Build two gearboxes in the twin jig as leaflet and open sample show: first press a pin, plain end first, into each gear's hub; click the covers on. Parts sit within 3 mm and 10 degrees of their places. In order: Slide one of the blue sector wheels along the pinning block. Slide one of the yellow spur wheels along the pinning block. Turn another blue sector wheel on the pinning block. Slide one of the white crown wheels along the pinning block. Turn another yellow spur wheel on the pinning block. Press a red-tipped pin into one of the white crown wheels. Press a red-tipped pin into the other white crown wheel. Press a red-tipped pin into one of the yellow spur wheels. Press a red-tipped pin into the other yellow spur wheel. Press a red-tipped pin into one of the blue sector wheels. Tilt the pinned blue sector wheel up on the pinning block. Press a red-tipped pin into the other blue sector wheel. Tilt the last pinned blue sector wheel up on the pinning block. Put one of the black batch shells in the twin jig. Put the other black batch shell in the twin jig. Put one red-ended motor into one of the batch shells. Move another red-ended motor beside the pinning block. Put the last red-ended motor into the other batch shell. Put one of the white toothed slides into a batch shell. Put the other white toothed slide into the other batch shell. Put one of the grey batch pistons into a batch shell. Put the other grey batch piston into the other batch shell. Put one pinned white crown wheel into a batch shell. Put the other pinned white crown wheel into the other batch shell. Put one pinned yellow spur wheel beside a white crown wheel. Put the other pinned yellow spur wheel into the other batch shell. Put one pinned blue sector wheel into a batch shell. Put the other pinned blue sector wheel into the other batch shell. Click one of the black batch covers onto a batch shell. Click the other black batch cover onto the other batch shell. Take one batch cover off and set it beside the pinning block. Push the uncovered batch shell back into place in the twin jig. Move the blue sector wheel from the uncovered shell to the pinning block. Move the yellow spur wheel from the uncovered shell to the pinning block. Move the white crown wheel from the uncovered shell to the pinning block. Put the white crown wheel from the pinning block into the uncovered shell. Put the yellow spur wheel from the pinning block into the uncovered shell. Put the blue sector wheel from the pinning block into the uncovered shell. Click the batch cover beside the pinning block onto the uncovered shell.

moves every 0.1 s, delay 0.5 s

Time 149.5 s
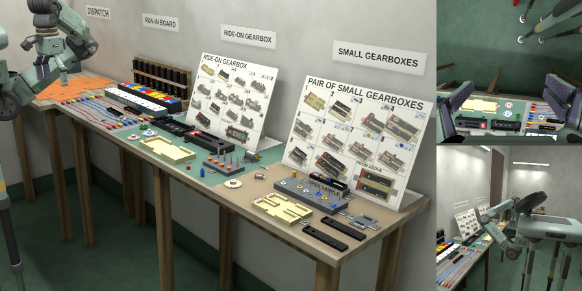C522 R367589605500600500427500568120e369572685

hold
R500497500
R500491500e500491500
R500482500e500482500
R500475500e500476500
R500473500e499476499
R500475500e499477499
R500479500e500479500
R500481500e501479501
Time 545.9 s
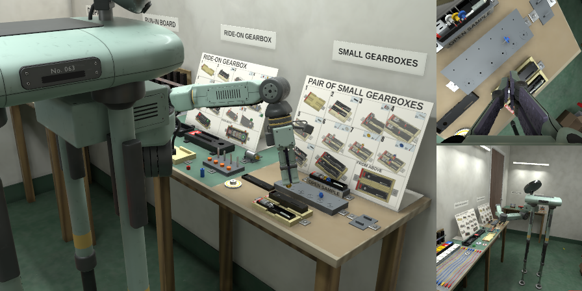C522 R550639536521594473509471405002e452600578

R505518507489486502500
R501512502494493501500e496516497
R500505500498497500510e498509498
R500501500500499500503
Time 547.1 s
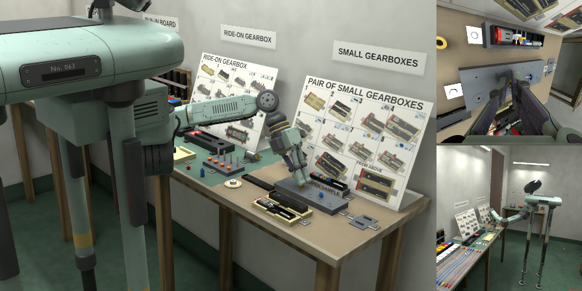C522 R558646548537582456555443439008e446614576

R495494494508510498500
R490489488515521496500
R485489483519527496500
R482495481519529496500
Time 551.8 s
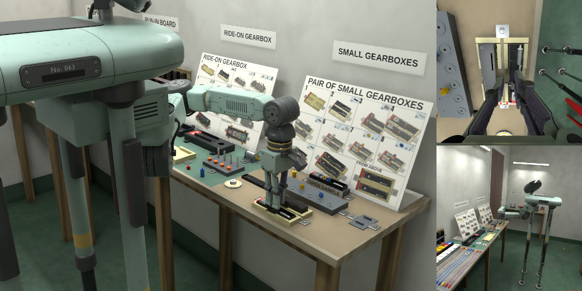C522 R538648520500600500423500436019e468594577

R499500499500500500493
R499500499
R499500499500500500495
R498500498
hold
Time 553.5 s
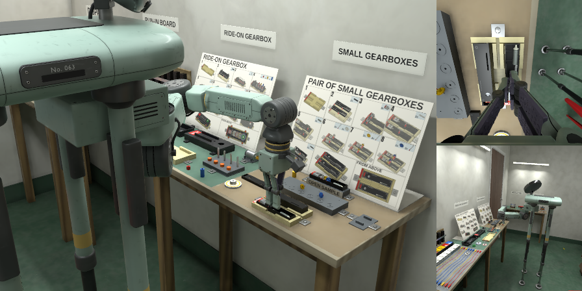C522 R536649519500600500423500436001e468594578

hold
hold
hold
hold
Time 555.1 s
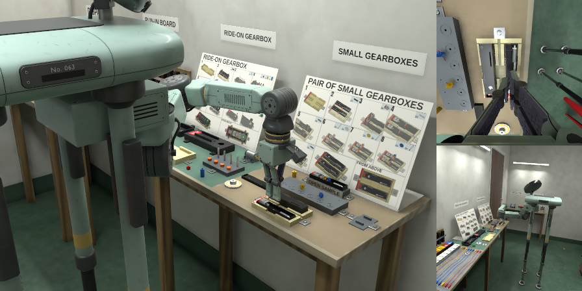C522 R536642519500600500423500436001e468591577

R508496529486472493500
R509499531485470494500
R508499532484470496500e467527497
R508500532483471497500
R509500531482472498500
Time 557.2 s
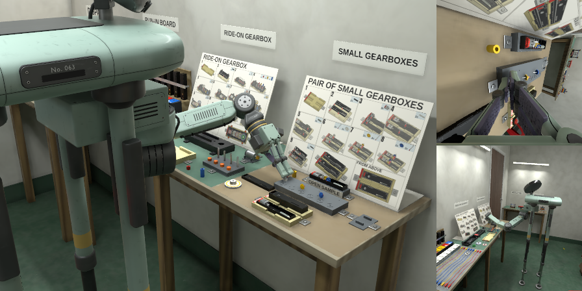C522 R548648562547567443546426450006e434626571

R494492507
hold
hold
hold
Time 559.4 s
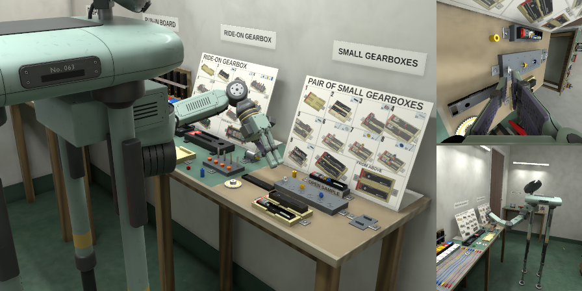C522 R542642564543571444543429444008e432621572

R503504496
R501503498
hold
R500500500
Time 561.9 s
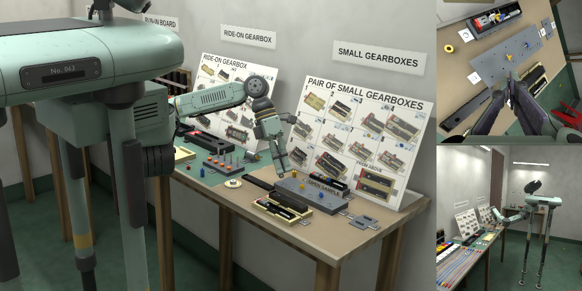C522 R544639546526589463502461408001e441610576

R491503467514530506500
R491507469513529507500
R493513479510523507500
R497515490506515505500
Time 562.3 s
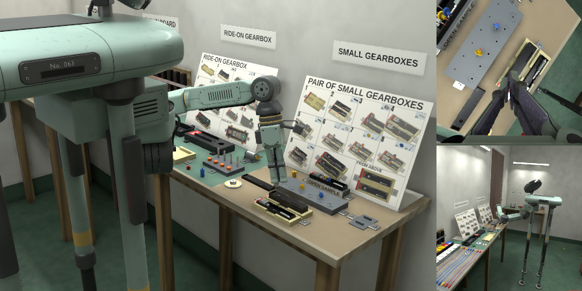C522 R539639531512597481465486407001e451600578

R499511498502507503500
hold
R500500500500500500500
hold
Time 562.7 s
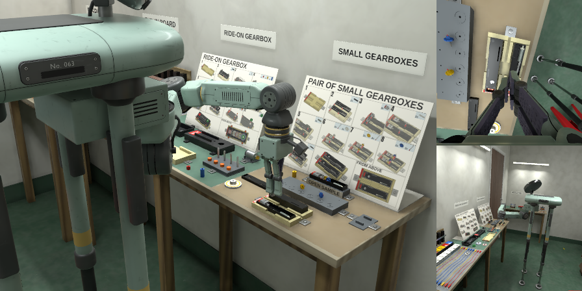C522 R536642519498600498432497427001e468592577

hold
hold
hold
hold
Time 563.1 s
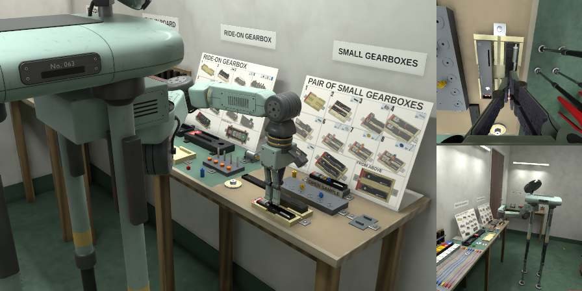C522 R536645519495600500427497432001e470592577

R501504500
R501508500499500499500
R501509499
R500507500
R500504500
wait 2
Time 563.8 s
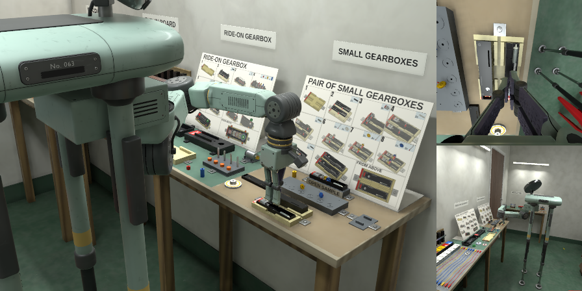C522 R536646519496600500427497432001e470593577

hold
hold
hold
hold
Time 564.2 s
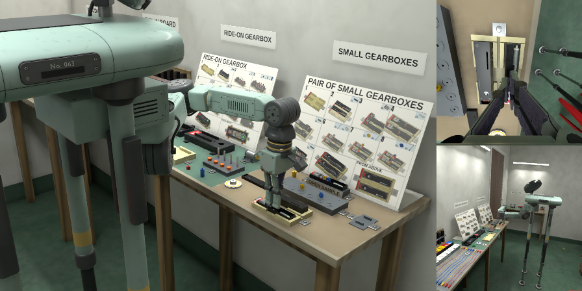C522 R536648519496600500427497432001e470594577

R500499500501500499500
hold
hold
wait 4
R500498500
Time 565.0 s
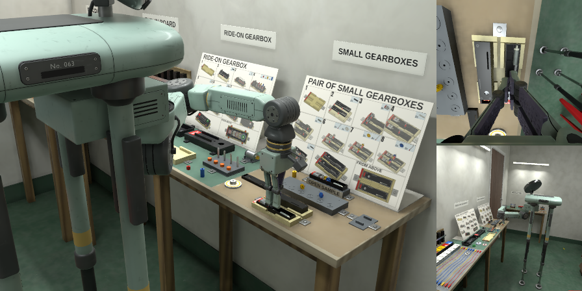C522 R536648519497600501427498432001e470593577

R500496500
hold
hold
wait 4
R500502500499500500500
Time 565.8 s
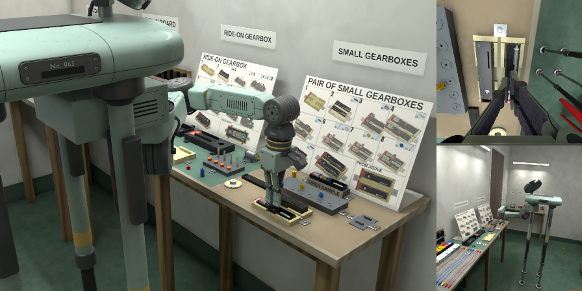C522 R536647519497600501427498432001e470593577

R500504499
hold
R500501500
hold
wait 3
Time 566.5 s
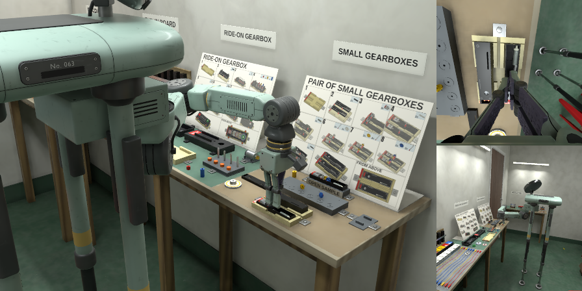C522 R536648518497600500427498432001e469594577

hold
hold
R500500501499500499500
hold
R500500500498500499500
R500500499499500499500
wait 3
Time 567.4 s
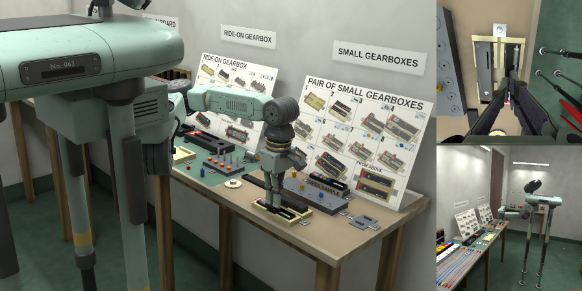C522 R536648519498600499427498432001e468594578

hold
hold
hold
hold
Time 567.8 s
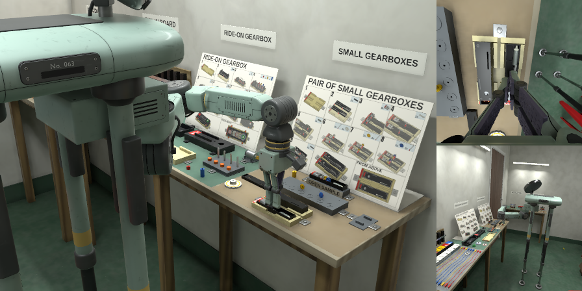C522 R536648518499600498427498432001e467595578

R500500501499500499500
R500500501498500499500
hold
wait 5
R500500500500500500510
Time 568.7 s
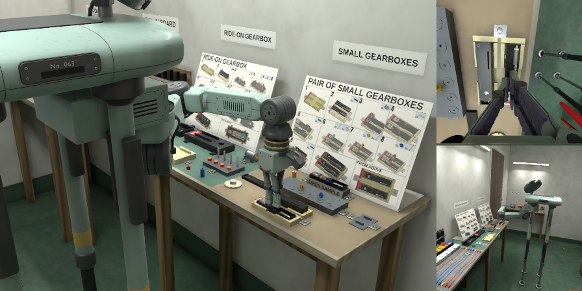C522 R536648519500600496427497432001e466596578

R500500500500500500504
R500498500
R500495500
R500490500
R499486501
R497483503
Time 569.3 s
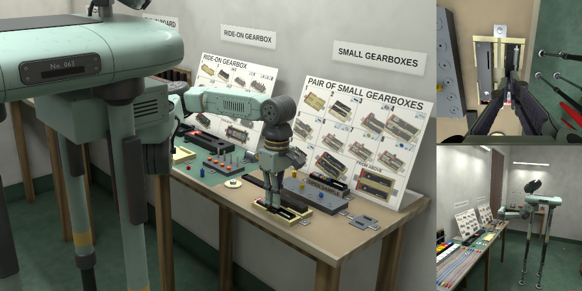C522 R536648519500600496427497432011e466596578

R494483507
R491486511
R490490512
R492494510
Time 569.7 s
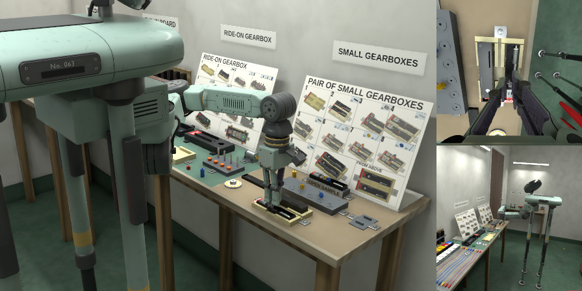C522 R536644519500600496427497432010e466594578

R496497505
hold
hold
R505501506497487498503
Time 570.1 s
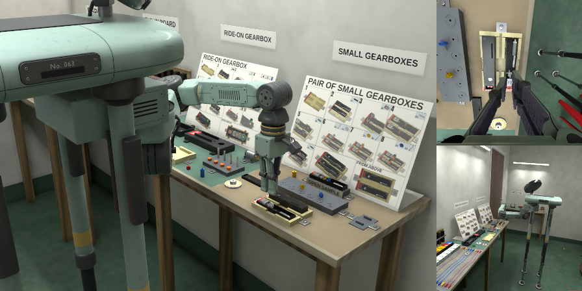C522 R533638523500600496427498432010e460592578

R510501513493474495503
R512501517491468494497
R512500516490468495500
R513500516489469496500e481516499
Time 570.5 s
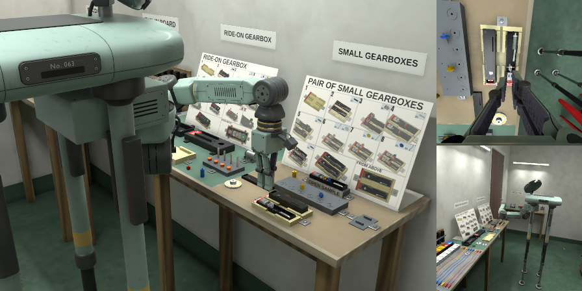C522 R532637524500600496427497432010e459592578

R513501516488468497500
R513501516487469498500
R512500516487470499500
R512500517485469499500
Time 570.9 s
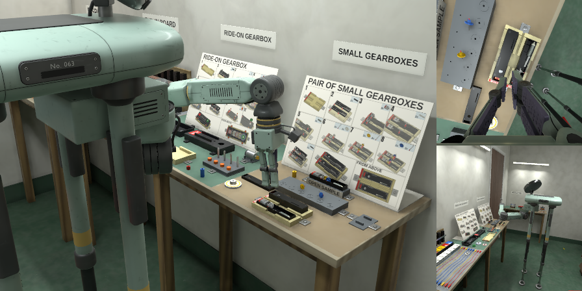C522 R536638530510599487460492409007e450595578

R512500516484470500500
R513500516483470501500
R513501516483471502500
R512501516483473502500
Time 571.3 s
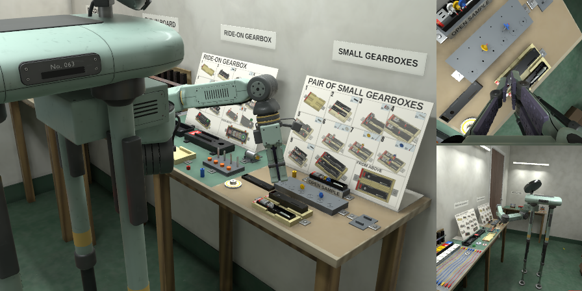C522 R541638537522595476503475403007e444601577

R510500514484476503500
R506500509490485502500
hold
hold
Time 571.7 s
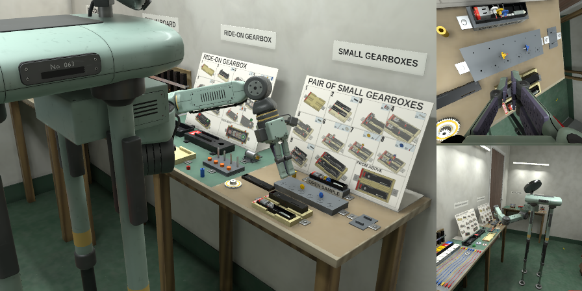C522 R547638544533588466543454422007e439607576

hold
hold
hold
hold
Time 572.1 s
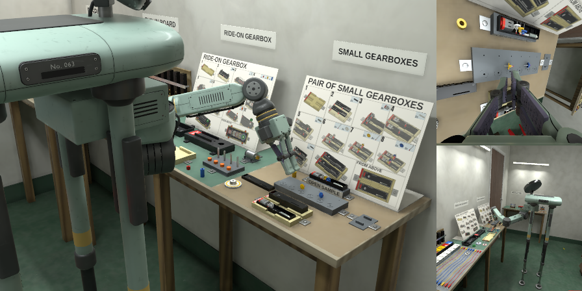C522 R549638548540583461560444442007e438609575

R510506504500501500500
R519512507500503500500
R520516504500504500500
R514515500500503500500
R509512497
R506509497
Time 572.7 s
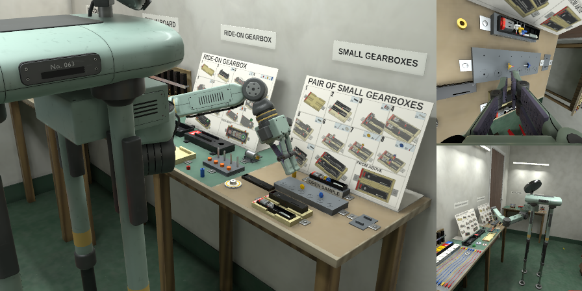C522 R551639548540583461559444442007e439609576

R504507496e503508499
R502506497e502507499
hold
R500501500
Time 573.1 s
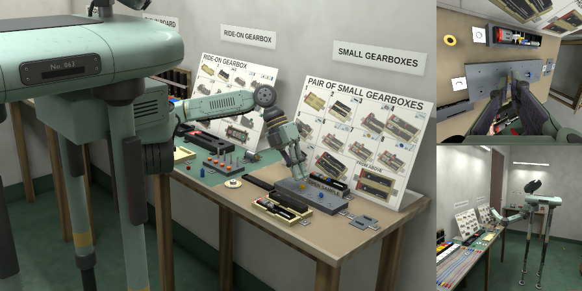C522 R557645549537583459557444439007e446612577

hold
hold
R500500500500500500493
hold
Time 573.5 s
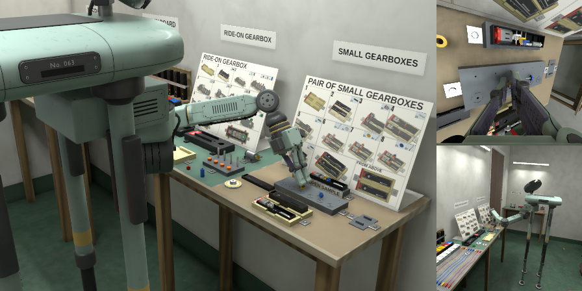C522 R558648548538583459557444439007e447614576

hold
hold
hold
hold
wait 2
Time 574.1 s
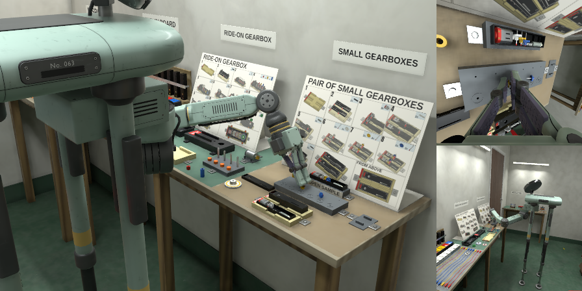C522 R558647548538583459557444439002e447614576

R498491498504505499500
R496482495508511498500
R492479488513519498500
R488484482516525498500
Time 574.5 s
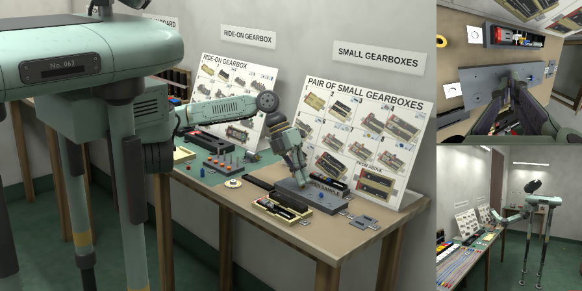C522 R558647548538583459557444439002e447614576

R486490479517528498500
R484495477516529499500
R483499477515529500500
R482500476514530500500
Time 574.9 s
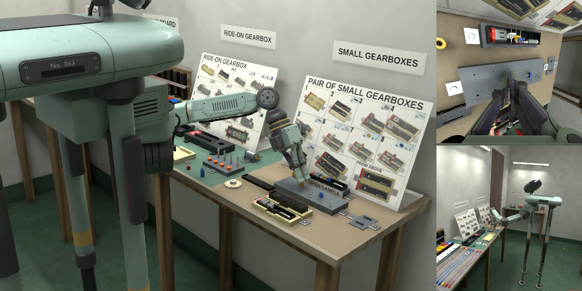C522 R557643546535586462549449429002e448609577

R483500476513530501500
R483500476512530502500
R483501476512531503500
R483501477510531504500
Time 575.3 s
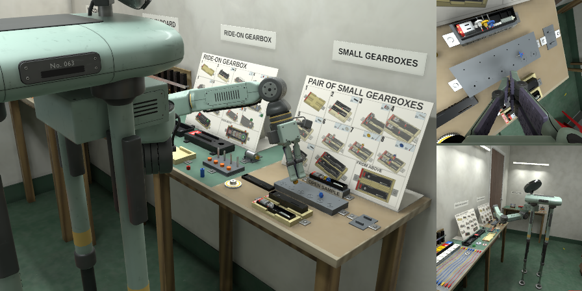C522 R551639537524593472514468406002e452601578

R484504476509532505500e525493499
R485507479508530506500
R489513485507525506500
R495515493504517504500
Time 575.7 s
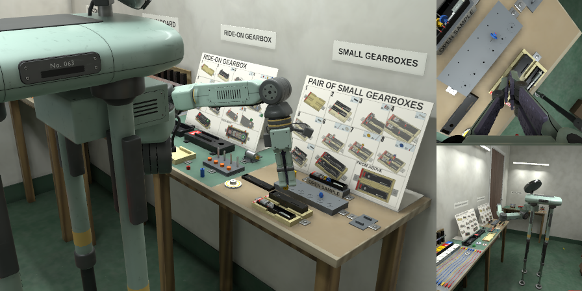C522 R544639527512598483472486405002e458595578

R498512497502510502500
hold
hold
hold
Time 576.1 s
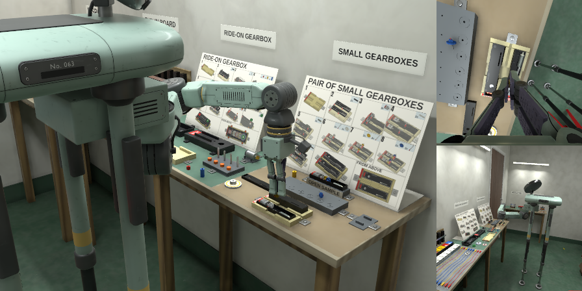C522 R537641518500600493434495425002e468592577

hold
hold
hold
R501503500
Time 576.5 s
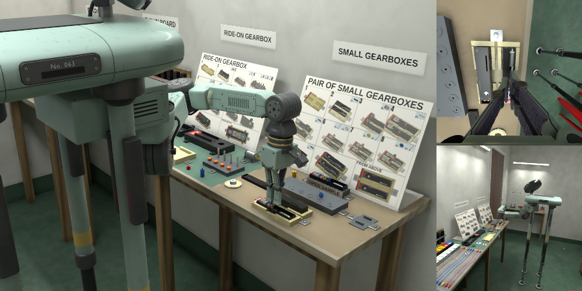C522 R536645517496600497425495434002e470593577

R501506500501500499500
R501508500
R500507500
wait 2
R500500500
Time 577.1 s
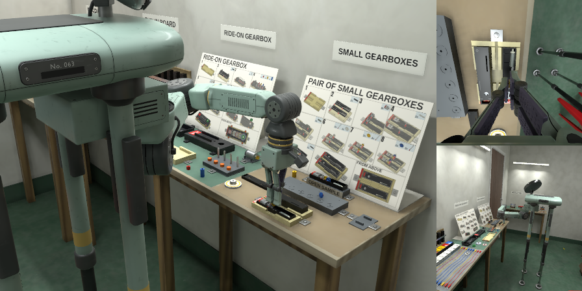C522 R537646517497600497425495433002e470594577

hold
hold
hold
hold
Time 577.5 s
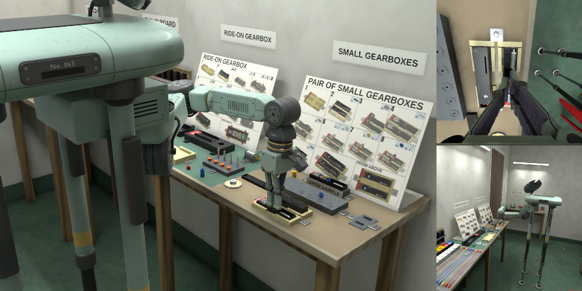C522 R537648517497600497425496434002e470595577

hold
R500500500500500500510
R500500500500500500504
R500498500
R500495500
R500490500
R499486501
R497483504
R493483508
R491485511
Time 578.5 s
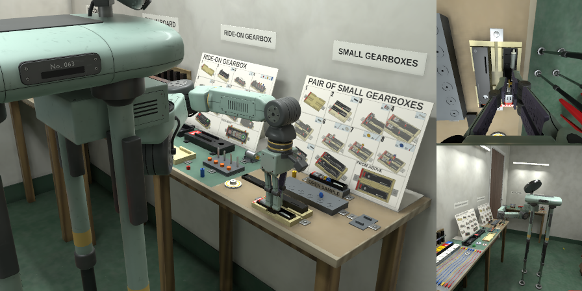C522 R537648517497600497425496434010e470594577

R490490512
R492494510
hold
R499499501
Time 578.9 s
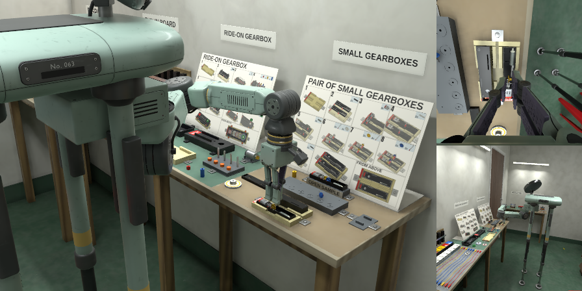C522 R536642518497600497425496434010e468591577

hold
hold
R508500503498488498503
R517500506495475496503
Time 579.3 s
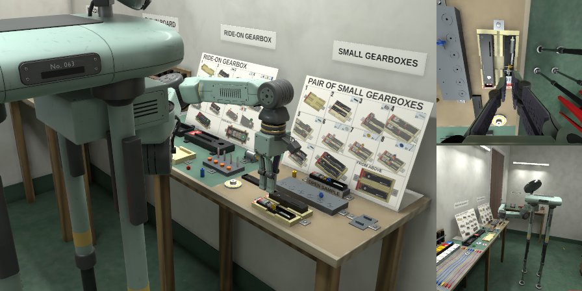C522 R532638522497600497425496434010e462590578

R521500508493469495503
R521500508492468496495e491509502
R520500508491468496500e492510501
R520500508491468497500e493509501
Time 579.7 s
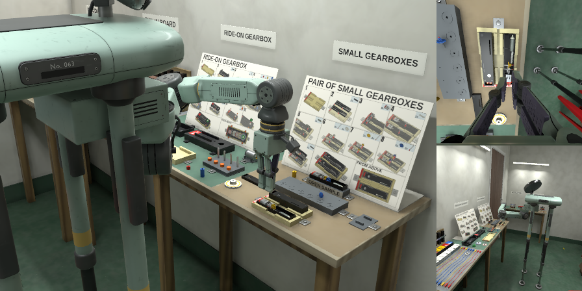C522 R533637522498600496429496429011e462590578

R520500508490468498500
R520500508489469499500
R521500508489469499500
R521500508488470500500
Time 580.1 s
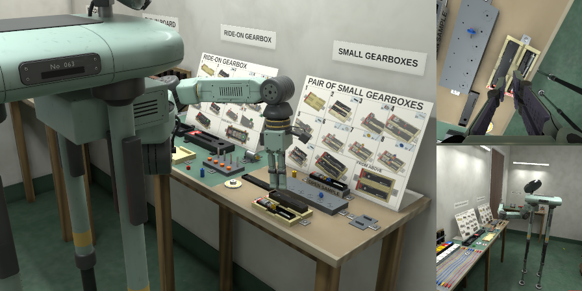C522 R542638526508599486468490406008e459593578

R521499508487470501500
R520499508486470501500
R519499508486472501500
R517500507487476502500
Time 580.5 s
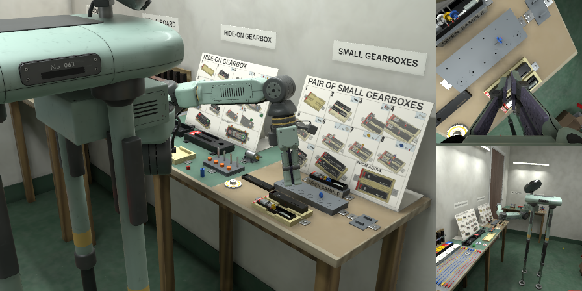C522 R550638529518596478512475404006e458596578

R511500504492484502500
hold
hold
hold
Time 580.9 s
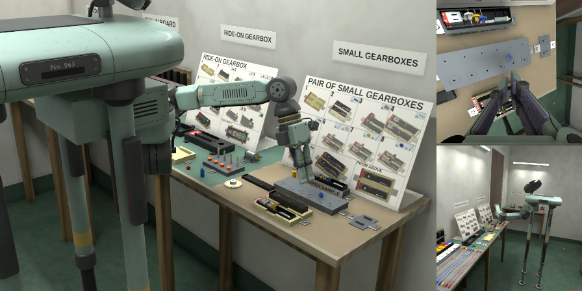C522 R559637533528591469550458424006e457599578

hold
hold
hold
R509506504500501500500
